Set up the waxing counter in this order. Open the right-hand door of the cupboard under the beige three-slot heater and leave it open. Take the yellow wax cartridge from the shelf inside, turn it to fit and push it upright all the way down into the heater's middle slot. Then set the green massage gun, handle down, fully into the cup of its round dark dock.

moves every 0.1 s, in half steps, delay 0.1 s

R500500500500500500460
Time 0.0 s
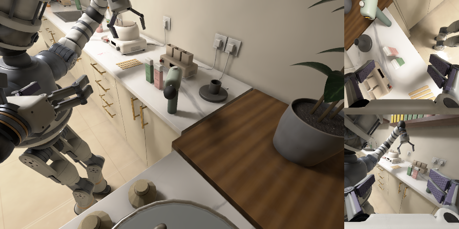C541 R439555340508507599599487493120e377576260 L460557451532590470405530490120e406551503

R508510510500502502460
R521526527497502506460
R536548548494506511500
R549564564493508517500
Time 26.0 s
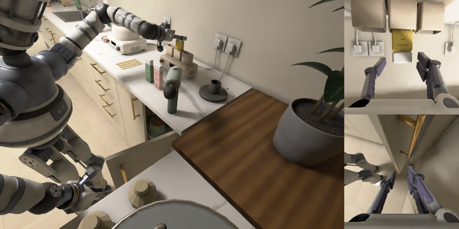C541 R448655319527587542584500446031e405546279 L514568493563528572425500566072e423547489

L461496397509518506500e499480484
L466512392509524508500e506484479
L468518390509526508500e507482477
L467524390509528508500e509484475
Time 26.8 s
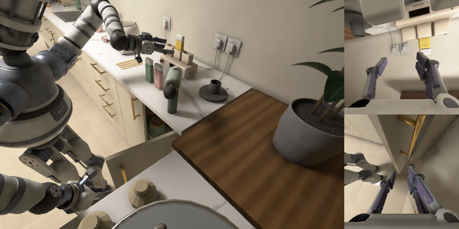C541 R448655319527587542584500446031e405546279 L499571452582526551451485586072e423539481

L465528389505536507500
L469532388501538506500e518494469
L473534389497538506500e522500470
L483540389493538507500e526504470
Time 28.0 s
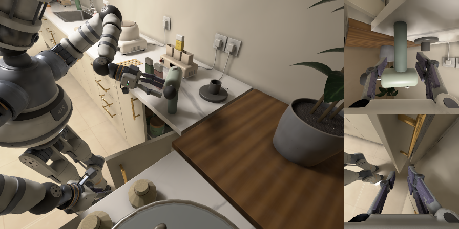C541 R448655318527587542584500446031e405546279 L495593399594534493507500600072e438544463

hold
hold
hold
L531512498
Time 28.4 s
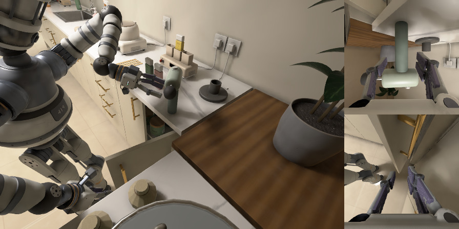C541 R448655318527587542584500446031e405546279 L495593398594534493508500600072e438544463

L558522495
L573528494
L562524496
L549518497
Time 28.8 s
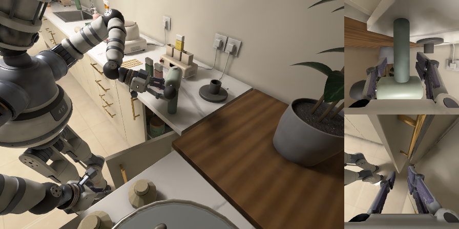C541 R448655319527587542584500446031e405546279 L505597398594534493508500600072e441547462

L537514497
L523508498
hold
hold
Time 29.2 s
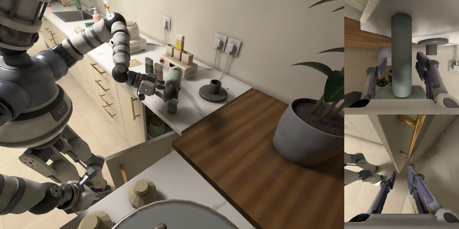C541 R448655319527587542584500446031e405546279 L512599397594534493508500600072e443550460

L500500500
hold
L500502500500500500460
L500500500500500500460
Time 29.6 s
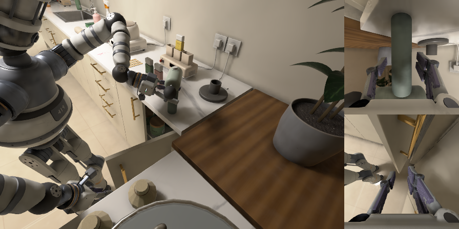C541 R448655319527587542584500446031e405546279 L512599397594534493508500600072e443550460

L500500500500500500460
hold
hold
L500500500500500500460
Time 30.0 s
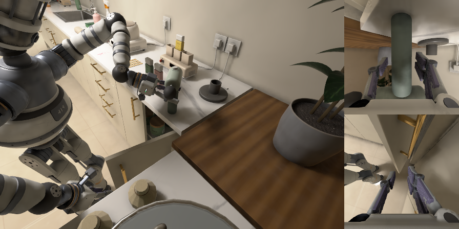C541 R448655319527587542584500446031e405546279 L512599397594534493508500600059e443550460

L500500500500500500460
L500500500500500500490
L500500500500500500490
L500500500500500500490
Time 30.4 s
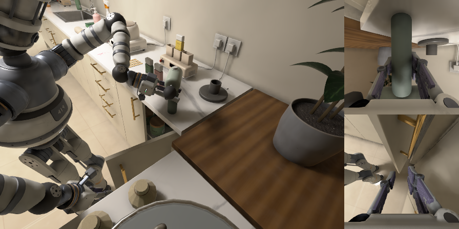C541 R448655319527587542584500446031e405546279 L512599397594534493508500600040e443550460

hold
hold
hold
hold
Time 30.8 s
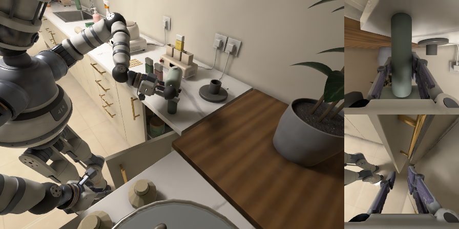C541 R448655319527587542584500446031e405546279 L512599397594534493508500600040e443550460

L504476503
L513454509500498498500e487484514
L538436524e483486523
L563442541498498498500
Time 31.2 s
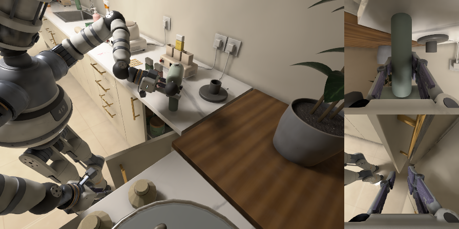C541 R448655319527587542584500446031e405546279 L513594398594534493507499600040e442548461

L585452557
L588464562
L589464564498498498500
L588460562
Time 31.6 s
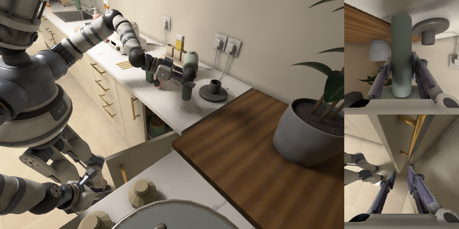C541 R448655319527587542584500446031e405546279 L527587407594534494507500600040e440548466

L588458562
L586458562e509512498
L584456561499498496500e514516491
L583460563
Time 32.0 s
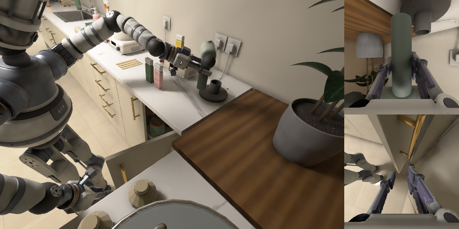C541 R448655319527587542584500446031e405546279 L546579420594534494506500600040e440549466

L580458560501498496500
L573464555
L559478544501498496500
L544496533498496498500
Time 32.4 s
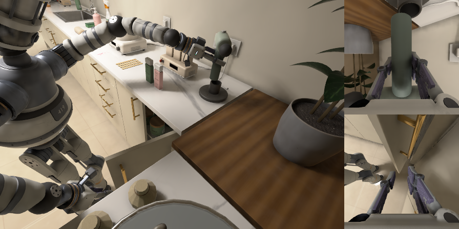C541 R448655319527587542584500446031e405546279 L561572432594534495505500600040e444553461

L527510519
L511516506
L502510500
hold
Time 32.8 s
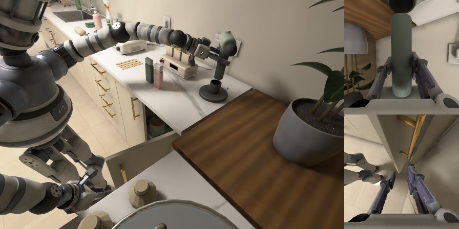C541 R448655319527587542584500446031e405546279 L566574435594533496504500600040e447558457

L498500500
hold
hold
L496506499502500502500
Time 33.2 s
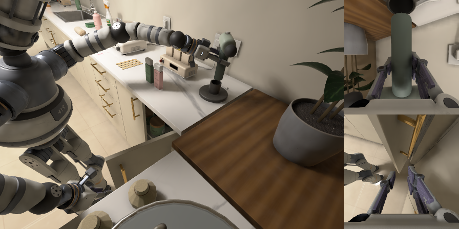C541 R448655319527587542584500446031e405546279 L566575435594533496504500600040e447558457

L494514499503500505500
L494524499
L496530499
L498534500
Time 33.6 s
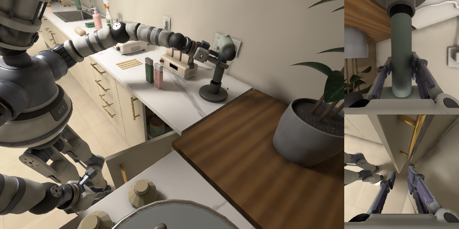C541 R448655319527587542584500446031e405546279 L566579435594535497504499600040e448558457

L498536500
L498538500
L498542500
L498538500
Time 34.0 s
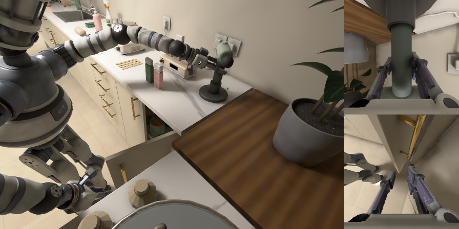C541 R448655319527587542584500446031e405546279 L566586435594535497504499600040e448560459

L498530500
L498524500
L498522500
L498514500
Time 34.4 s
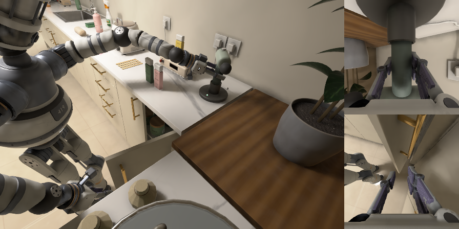C541 R448655319527587542584500446031e405546279 L566593435594535497504499600040e449563459

hold
hold
hold
hold
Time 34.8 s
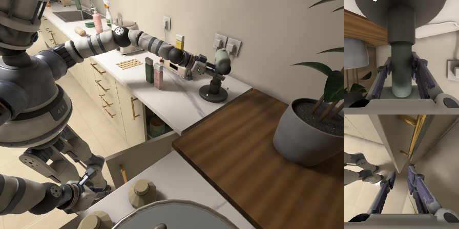C541 R447656319527587542584500446031e405546279 L566593435594534497504499600040e449563459

L500498500500500500500
hold
hold
hold
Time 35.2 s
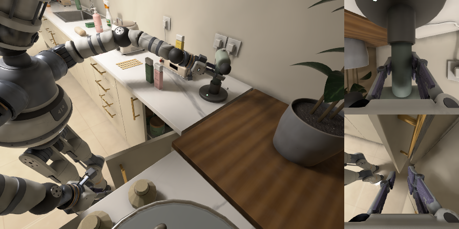C541 R447656319527587542584500446031e405546279 L566593435594534497504499600040e449563459

hold
hold
hold
hold
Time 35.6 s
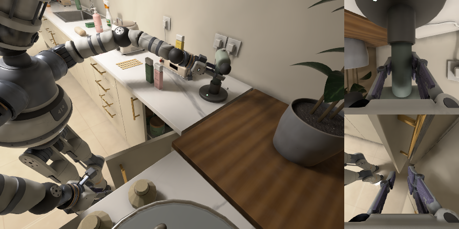C541 R448655319527587542584500446031e405546279 L566593435594534497504499600040e449563459

hold
hold
hold
hold
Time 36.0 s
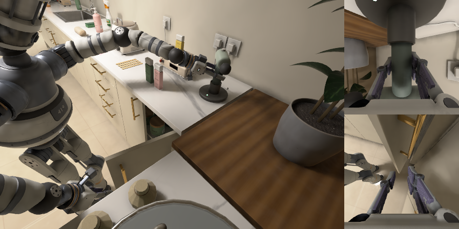C541 R448655319527587542584500446031e405546279 L566593435594534497504499600040e449563459

L500500500500500500540
hold
hold
hold
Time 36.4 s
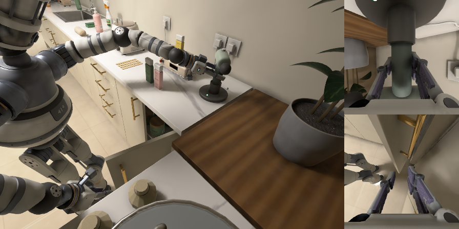C541 R448655319527587542584500446031e405546279 L566593435594534497504499600045e449563459

hold
hold
hold
hold
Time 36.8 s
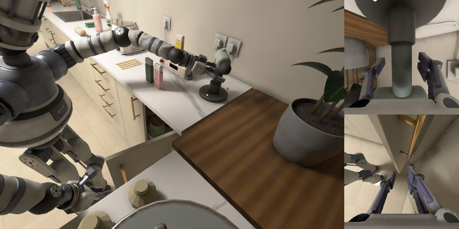C541 R448655319527587542584500446031e405546279 L566593435594534497504499600080e449563459

hold
hold
L480498500
L457494502
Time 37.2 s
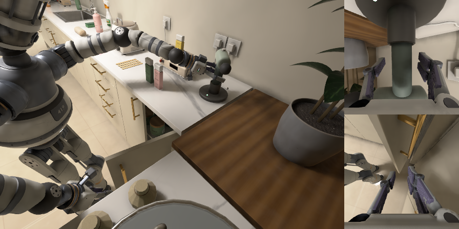C541 R448655319527587542584500446031e405546279 L566593435594534497504499600080e449563459

L434478503
L422466503
L420452503
L424444502
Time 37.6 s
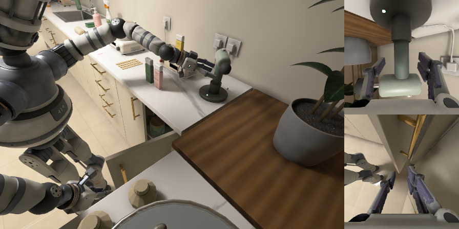C541 R448655319527587542584500446031e405546279 L555589435594534497503499600080e443557469

L430436503e453458542
L433434501e454462536
L443444501
L455452501
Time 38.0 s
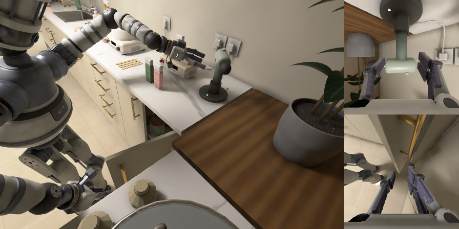C541 R448655319527587542584500446031e405546279 L539576436594534497504499600080e434549478

L475476501
L490490500
hold
hold
